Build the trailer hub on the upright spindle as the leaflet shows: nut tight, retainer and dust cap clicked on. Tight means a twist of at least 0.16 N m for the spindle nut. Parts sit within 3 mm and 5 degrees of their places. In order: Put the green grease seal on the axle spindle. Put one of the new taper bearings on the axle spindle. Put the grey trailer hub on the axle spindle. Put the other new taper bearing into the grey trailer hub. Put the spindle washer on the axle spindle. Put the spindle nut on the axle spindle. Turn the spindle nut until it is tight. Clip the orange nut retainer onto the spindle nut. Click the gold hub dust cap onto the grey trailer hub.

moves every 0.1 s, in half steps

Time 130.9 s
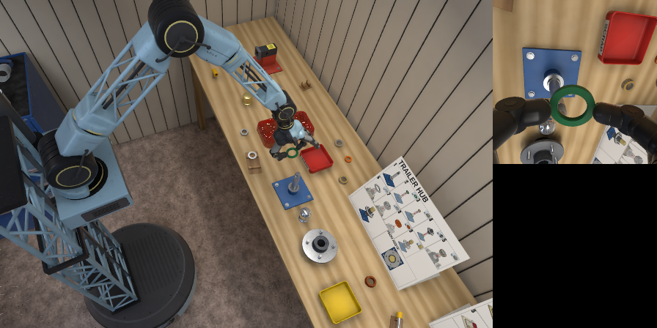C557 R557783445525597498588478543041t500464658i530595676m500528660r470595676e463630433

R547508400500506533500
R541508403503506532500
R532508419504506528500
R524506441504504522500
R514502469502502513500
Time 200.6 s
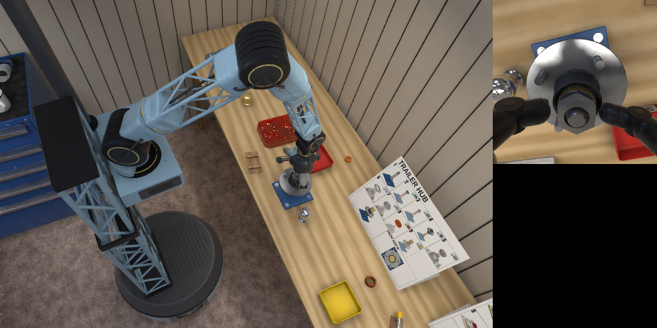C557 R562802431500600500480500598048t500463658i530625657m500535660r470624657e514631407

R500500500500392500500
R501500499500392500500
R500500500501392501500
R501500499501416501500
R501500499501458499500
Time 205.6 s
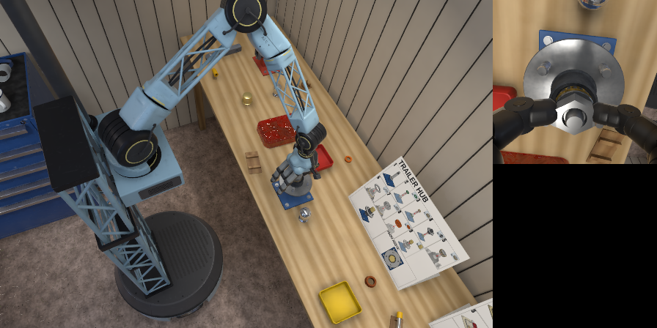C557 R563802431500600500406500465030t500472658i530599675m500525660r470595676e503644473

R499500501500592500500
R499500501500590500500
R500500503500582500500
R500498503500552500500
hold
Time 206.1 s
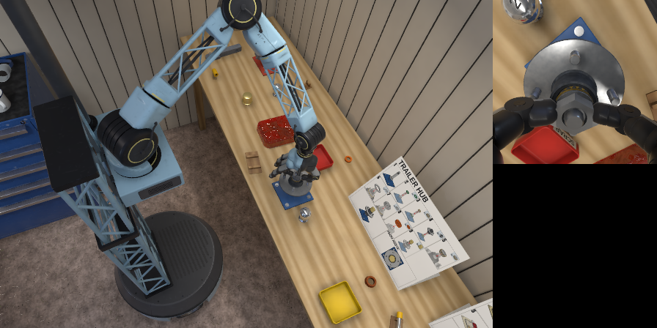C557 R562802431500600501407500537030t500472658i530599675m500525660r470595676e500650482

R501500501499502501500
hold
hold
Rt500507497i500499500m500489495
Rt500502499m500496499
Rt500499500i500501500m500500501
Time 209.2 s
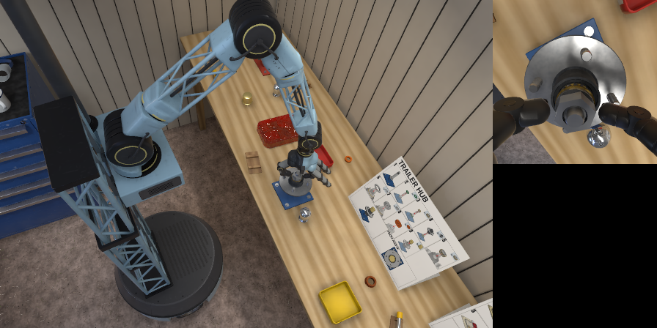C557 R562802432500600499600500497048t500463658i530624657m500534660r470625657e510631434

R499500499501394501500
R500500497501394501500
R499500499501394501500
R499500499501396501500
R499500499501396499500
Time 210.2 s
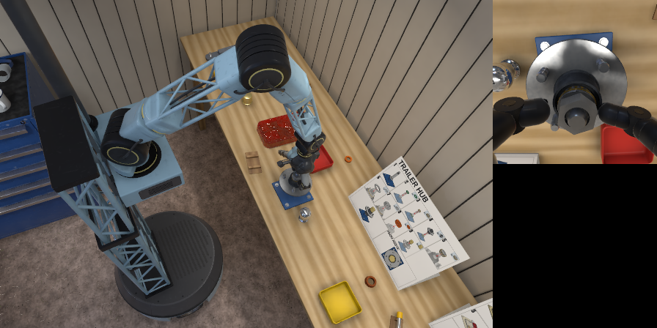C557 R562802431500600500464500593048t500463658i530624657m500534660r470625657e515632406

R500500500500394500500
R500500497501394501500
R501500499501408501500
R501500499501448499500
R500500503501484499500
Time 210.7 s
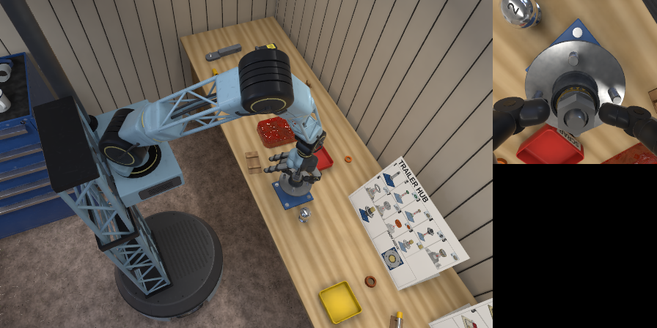C557 R562802431500600500407500537048t500463658i530624657m500534660r470625657e516635393

hold
R500500500
hold
hold
Rt500504500m500496500
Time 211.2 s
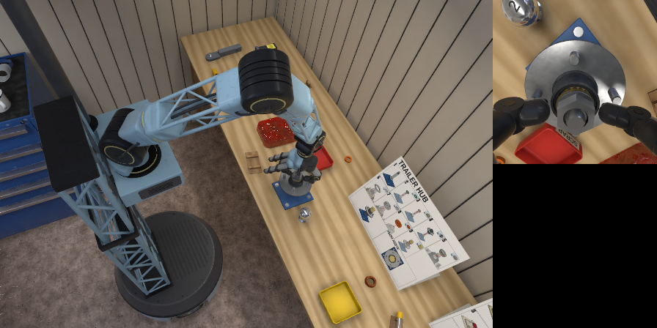C557 R562802431500600500407500537048t500463658i530624657m500534660r470625657e516635393

Rt500505500m500495500
hold
Rm500496501
Rt500505500m500496501
R500500500500502500500t500505500m500495500
Rt500505500m500499500
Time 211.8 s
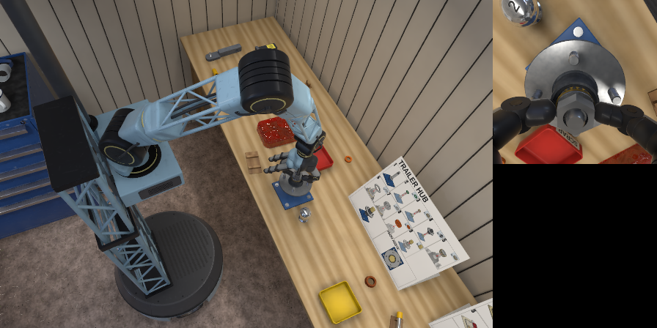C557 R562802431500600500407500537035t500470658i530624657m500528661r470625657e516635393

Rt500504500
Rt500499499m500497499
Rt500502498i500496503m500491496r500496504
R499500501500510500500t500505496i500493506m500485493r500493506
R500500500500522500500t500508496i500492506m500483492r500493506
R500498500500540500500i500492506m500484493r500492506
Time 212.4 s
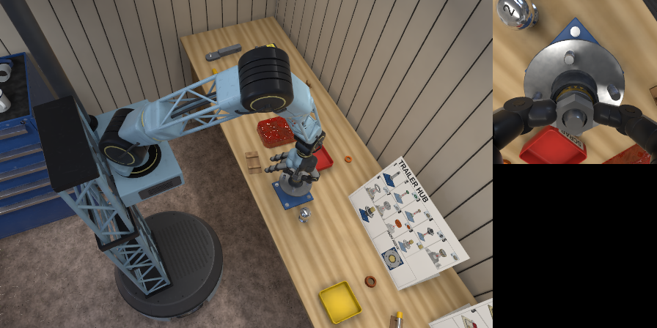C557 R562803431500600500410500544031t500472657i530619662m500526659r470619662e516635394

R500498500500562500500t500508497i500492506r500492506
R500498500499582501500t500508497i500492505m500484494r500492506
R501498501499598501500i500492505r500492505
R501498501500606500500i500492505r500492505
R501498501499608499500i500492505r500492505
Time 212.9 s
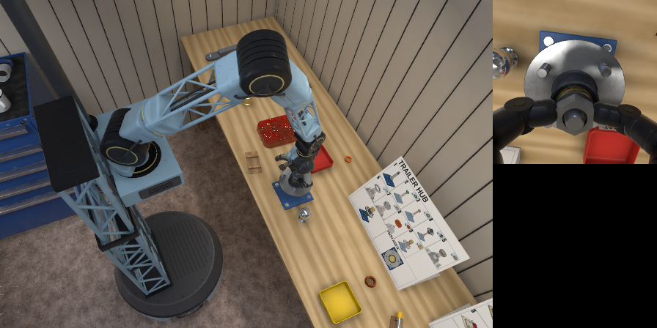C557 R562803432500600500465500594030t500472657i530607670m500525660r470608670e515632405

R503500500499608499500i500492505r500492505
R503500500499608501500i500491504r500493504
R503498500499608501500
R504500498500608500500
R503500497499608499500i500498501r500498500
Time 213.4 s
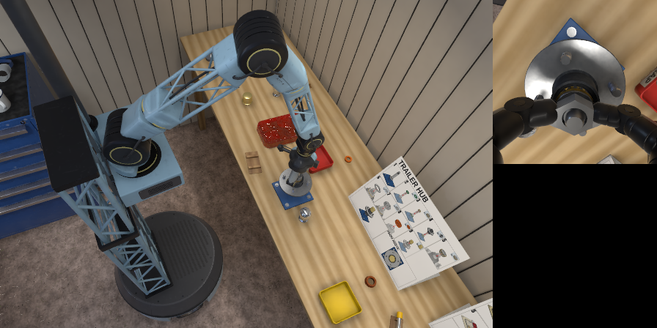C557 R562803432500600500559500581030t500472657i530596675m500525660r470599675e513630419

R503500497499608501500
R503500497499606501500r500498501
R503500497500606500500r500497501
R501500496500608500500
R501500496499608501500
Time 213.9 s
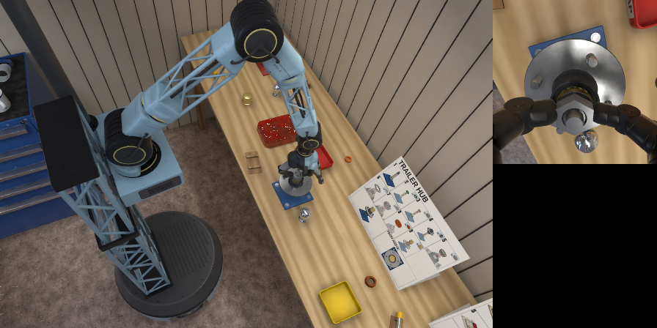C557 R563803432500600500600500496030t500472657i530595676m500525660r470595676e511631433

R501500496499608501500
R500500494500608500500e488510562
R500500494500608500500
R498500496499608501500
R498500496499608501500
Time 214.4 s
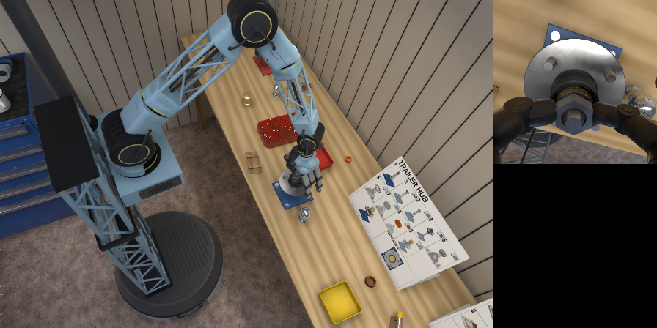C557 R563803432500600500552500415030t500471658i530595676m500525660r470594676e508634448

R498500496499606499500
R497500497499606499500
R497500497500604500500
R496500499500602500500
R497500500500600500500
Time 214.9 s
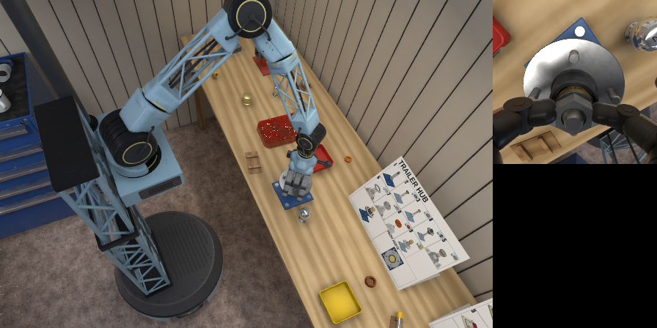C557 R563803431500600500459500409030t500471658i530595676m500524660r470594676e505639463

R497500500500600500500
R497500500500598500500
R499500501497596500500
R499500501497594500500
R499500501500592500500
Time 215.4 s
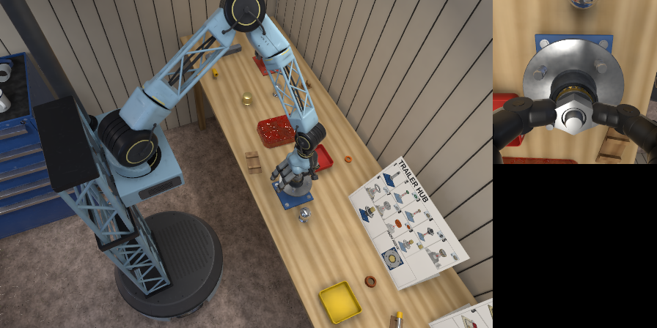C557 R562803431500600500403500475030t500471658i530595676m500524660r470594676e502646475

R500500503500590500500
R500500503500590500500e487530542
R501500501499566499500
R501500501499530499500
hold
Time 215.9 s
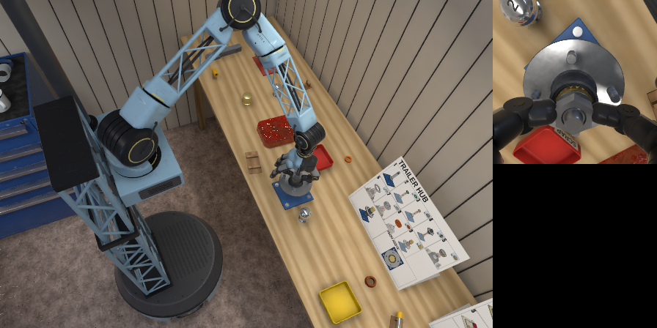C557 R562803431500600500407500538030t500471658i530595676m500524660r470594676e500652483

R503500503500500500500
hold
Rm500487494
Rt500504498m500493497
Rt500499500m500499500
R503500503500498500500m500500501
R501500501t500499500m500500501
Rt500499500m500501500
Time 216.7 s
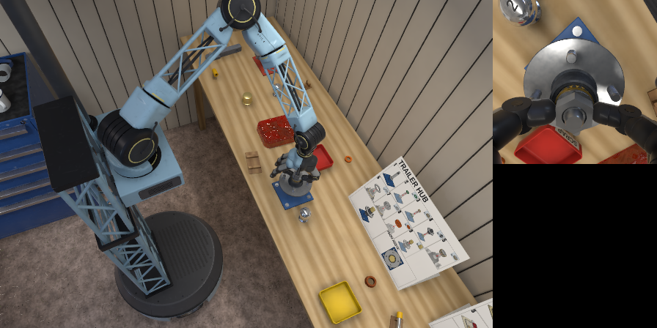C557 R562803431500600500407500538033t500470658i530595676m500526660r470594676e500652483

R501502501500496500500t500498500
R501502501500490500500t500494500i500504498m500506500r500504498
R503500500500480500500t500492502i500515492m500510500r500515492
R501500499500462500500t500494501i500520489m500511500r500517491
R500500497500440500500t500497500i500520488m500505500r500521488
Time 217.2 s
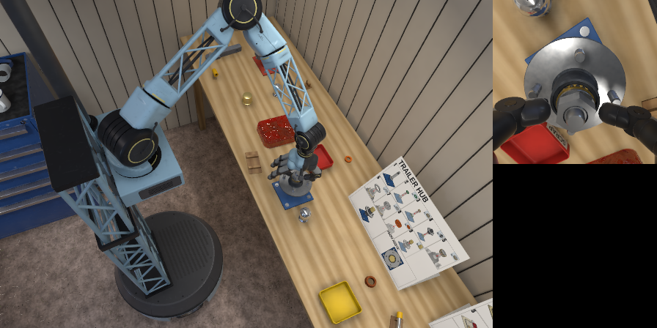C557 R562803431500600500402500517050t500463659i530610668m500536660r470608669e501650481

R499500499500424500500t500500499i500516488m500501500r500517488
R501500499500414500500i500511491m500498500r500512491
R501498501500408500500r500507494e509476465
R501500501500406500500i500504497
R501500501500404500500r500502498
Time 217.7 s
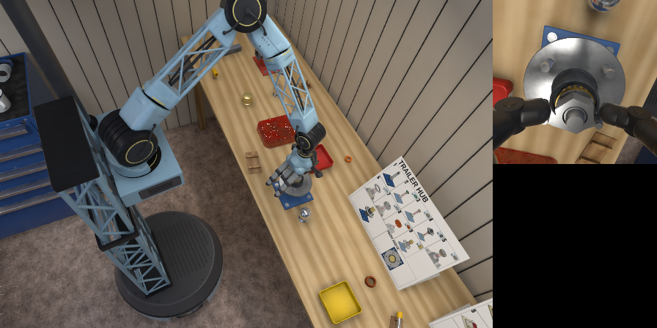C557 R563803431500600500420500440048t500463658i530625657m500535660r470624658e503644472

R501500499500402500500
R500498500501400501500
R499498501501400501500
R499500501500398500500
R500500500501394499500
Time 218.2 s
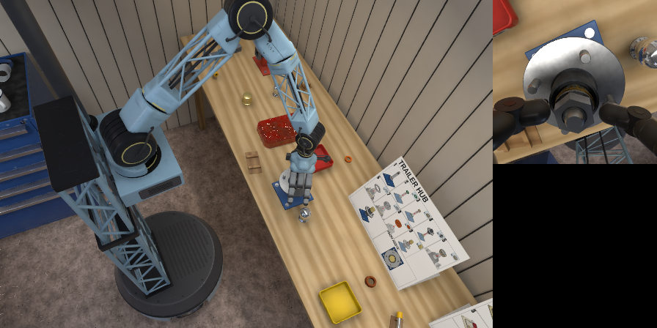C557 R563803431500600499501499400048t500463658i530625657m500535660r470624657e506637458

R500500500501392501500
R500498500501390501500
R499500501501390501500
R499500501500390500500
R497498500501390501500
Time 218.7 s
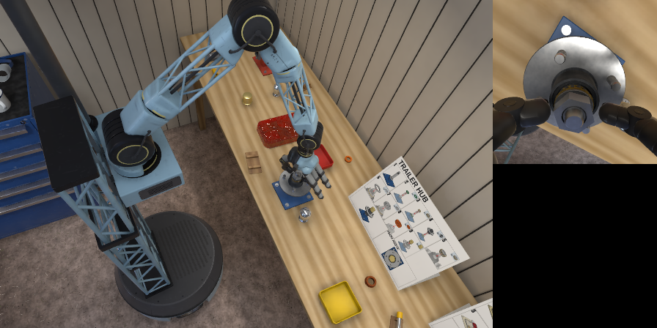C557 R563803432500600499586499449048t500463658i530625657m500535660r470624657e509633443

R497500500501390501500
R499500499501390501500
R499500499503390500500
R499498499503390500500
R499498499500390500500
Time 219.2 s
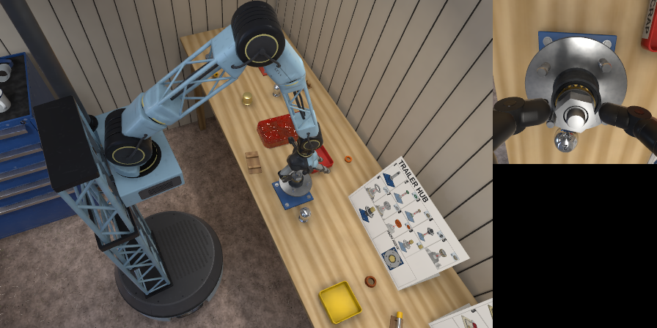C557 R562803432500600500588500547048t500463658i530625657m500535660r470624657e512631428

R499500499500390500500
R500502500501392501500
R500500497501392501500
R500500497501390501500
R499500499500390500500e507504450
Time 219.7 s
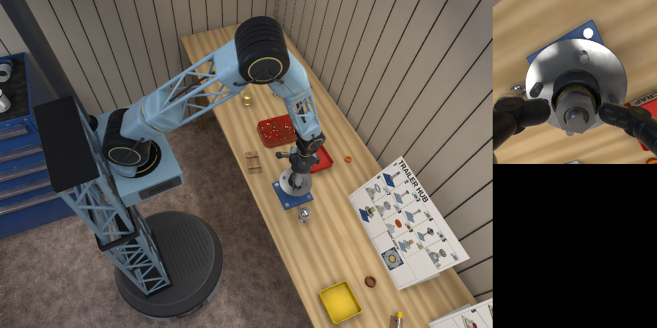C557 R562803432500600500506500600048t500463658i530625657m500535660r470624657e514631414

R500500497501390499500
R500500497501390501500
R500500497501390501500
R501500499501392501500
R503500500501392499500
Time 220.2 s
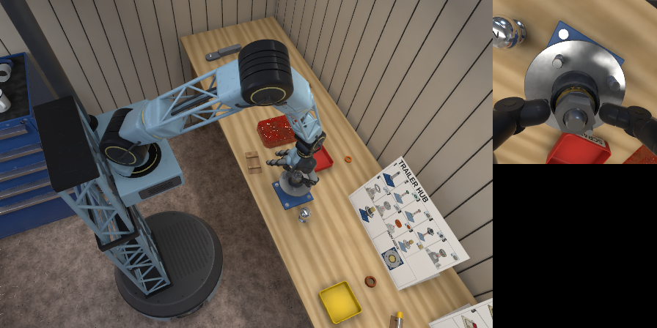C557 R562803431500600500418500558048t500463658i530625657m500535660r470624657e516634398

R503500500501394499500
R500500500501396501500
R500500500501398501500
R501500499501400499500
R501500501501404499500
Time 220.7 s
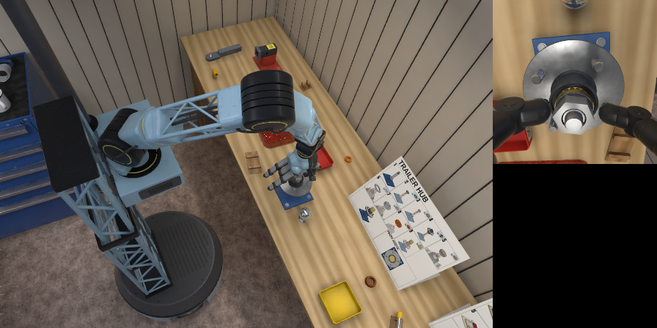C557 R562803431500600500406500467048t500463658i530625657m500535660r470624657e517640383

R501500501500412500500
R501500501500444500500
R500500500
R499500501500498500500
hold
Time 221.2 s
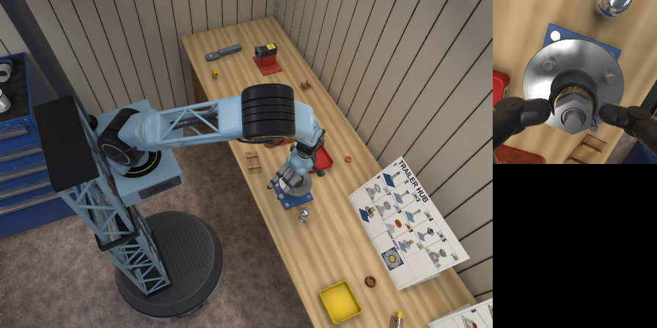C557 R563803431500600500422500437048t500463658i530625657m500535660r470624657e518643377

hold
Rt500501500m500498500
Rt500504500m500495500
hold
Rm500495500
R500500500500502500500t500504500m500495500
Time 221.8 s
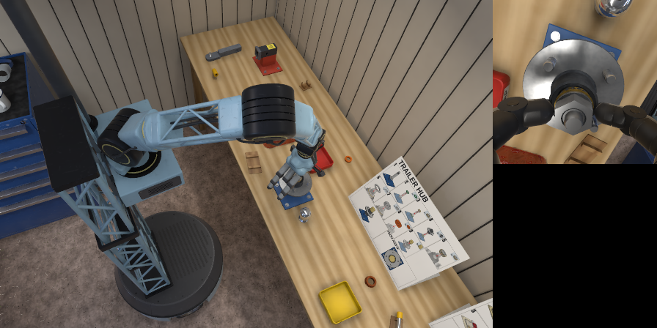C557 R563803431500600500422500437040t500467658i530625657m500530660r470624657e518643377

Rt500506500m500495500
Rm500495500
Rt500501500m500495500
R499500499500502500500t500501499m500495498r500499501
R499500499500504500500t500507496i500496503m500486493r500494505
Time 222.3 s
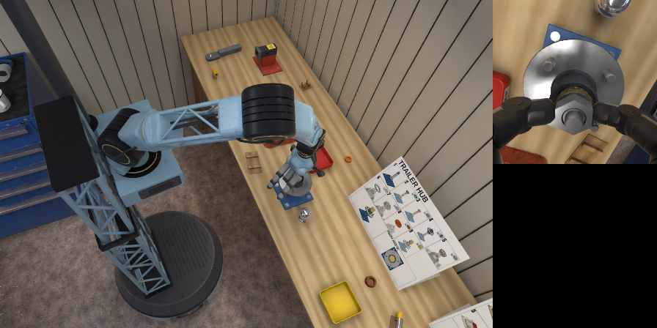C557 R563803431500600500421500438033t500469658i530625657m500526661r470624657e518643377

R500500500500512500500t500514493i500493506m500478488r500493506
R500500500500524500500t500516493i500492507m500477487r500492506
R500500500500546500500t500517493i500492506m500475487r500492506
R500500500500568500500i500492506r500492506
R499500501500586500500t500517492i500492506r500492505
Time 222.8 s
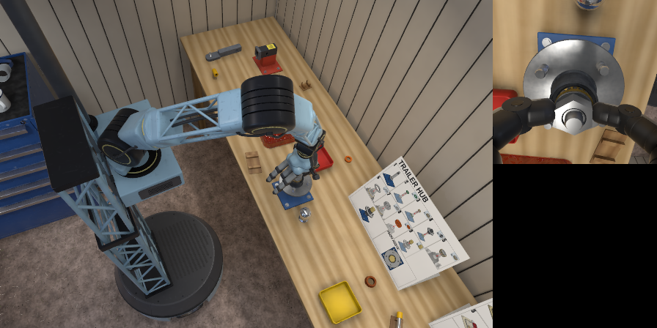C557 R563803431500600500406500467033t500470658i530614666m500526660r470614666e517640382

R499500501500596500500i500492505m500474486r500492505
R499500501500602500500i500493505r500492505
R499502501499604501500i500497502r500492505
R500502500499608501500i500496502r500492505
R500500500499610501500i500501499r500492504
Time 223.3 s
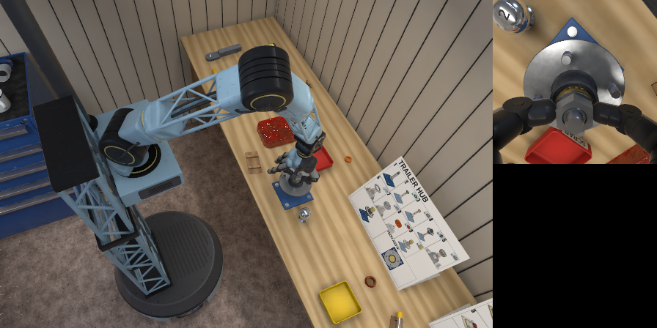C557 R562803431500600500417500556033t500470658i530605672m500526660r470602673e516635396

R501500501499612499500
R501502501499612499500
R501502501499612501500r500497501
R503502500499610501500
R503502500499610501500
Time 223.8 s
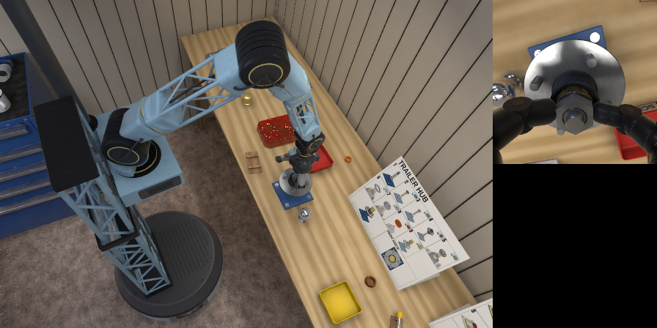C557 R562803432500600500505500600033t500471658i530603673m500526660r470595676e514631412

R503502500499612499500
R503502497499612499500
R503502497499612501500
R503502497499612501500
R503502497500612500500e491504559
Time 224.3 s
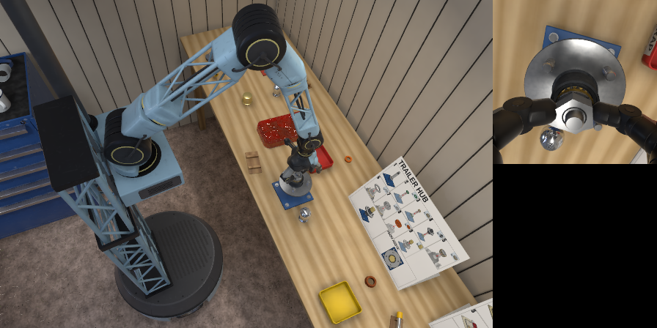C557 R562803432500600500588500547032t500470658i530603673m500526660r470594676e512631426

R501502496500612500500
R501502496499612501500
R501502496499612501500
R500502494499612501500
R498502496500610500500
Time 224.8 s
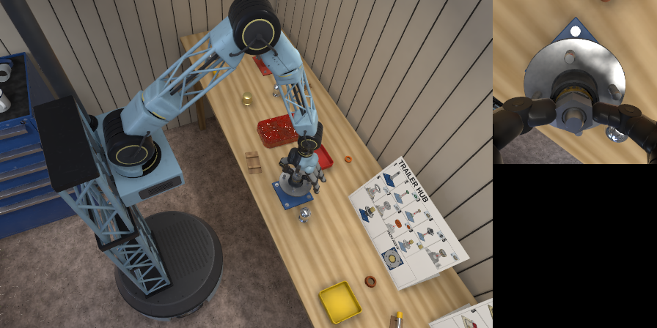C557 R563803432500600500586500449032t500470659i530603673m500526660r470594676e510632441

R498502496499610501500
R498502496499612501500
R498502496499612501500
R497502497499610499500
R497502497499608499500
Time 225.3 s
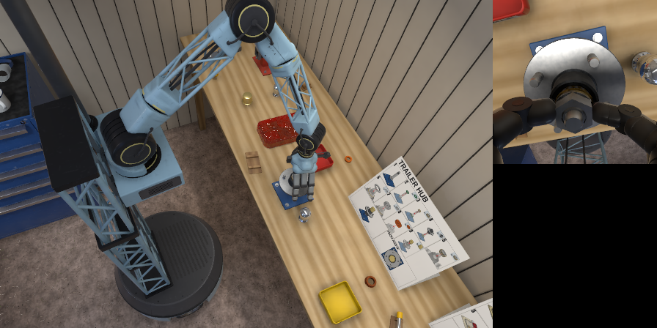C557 R563803431500600500501500400032t500470659i530603673m500526660r470594676e507636456

R497502497500604500500
R499502499499602501500
R497502500499596501500
R497502500500582500500
R497502500500564500500e491522537
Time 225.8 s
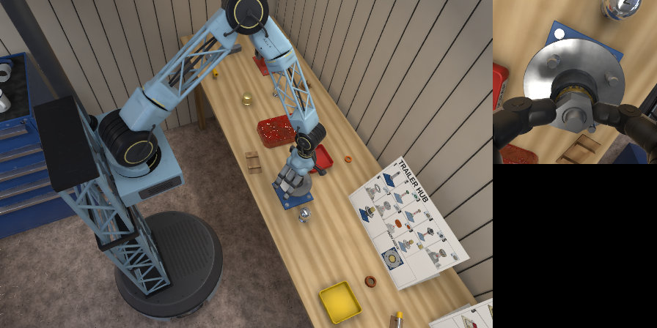C557 R563803431500600500423500436032t500470659i530603673m500526660r470594676e504642468

R500502500500550500500
R500502500499540499500
R500502500500534500500
R500502500500528500500
R500502500500524500500
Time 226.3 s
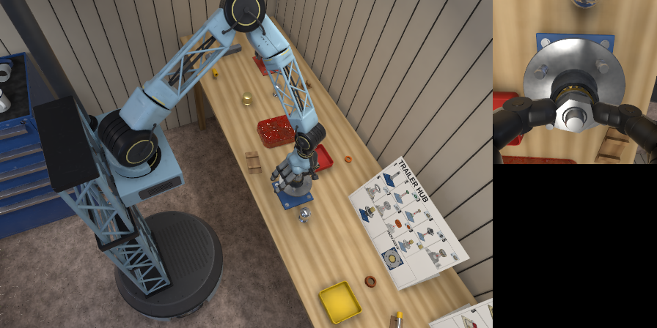C557 R563803431500600500406500467033t500470658i530603673m500526660r470594676e502646475

R500500500500518500500
hold
hold
Rt500513494i500504497m500478489
Rt500505498i500502499m500491497
Rt500499500i500501500m500499500
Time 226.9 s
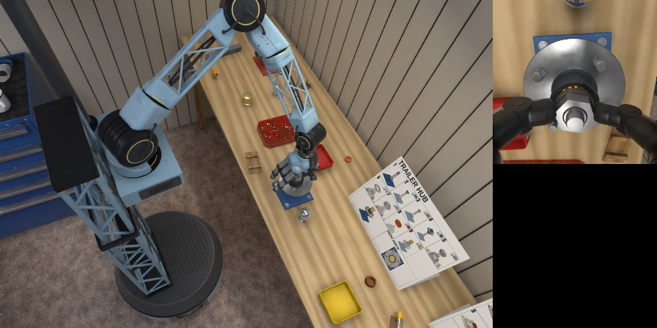C557 R563803431499600500404499473033t500470658i530602674m500527661r470594676e502647475

Rm500501500
R499502501t500499500
Rt500499500i500499500m500501500
Rt500498500i500502499m500502500r500504498
Rt500494499i500508495m500506499r500511494
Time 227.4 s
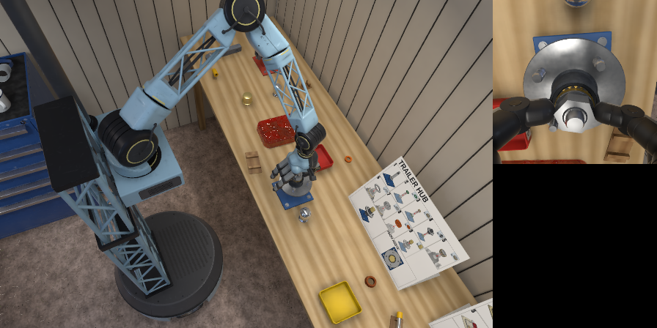C557 R563803431500600500403500475038t500468658i530603673m500529661r470595676e502647475

Rt500493501i500515490m500508499r500520489
Rt500495501i500509493m500505499r500520488
Rt500499500i500512490m500502500r500517488
Ri500510492m500499500r500512491
R500496500t500502499i500510492m500497500r500509493
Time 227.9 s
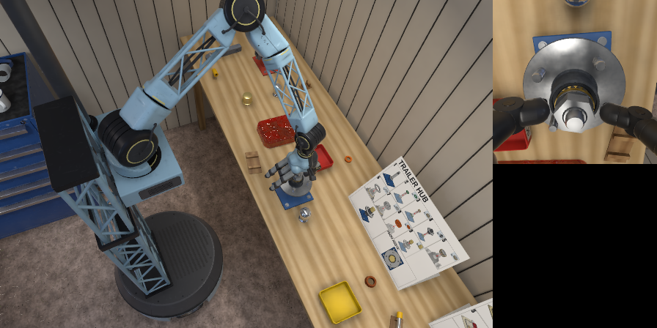C557 R562803431500600500403500475050t500463658i530619661m500535660r470620661e502647476

R500476500t500501500m500499500r500505496
R500454500t500503499i500499500m500494498r500499501
R506432503t500501500i500500499m500499500r500500499
R515424508500496500500t500500501i500501499r500500499
R543436527500486500500t500503499i500499501m500494499r500499501
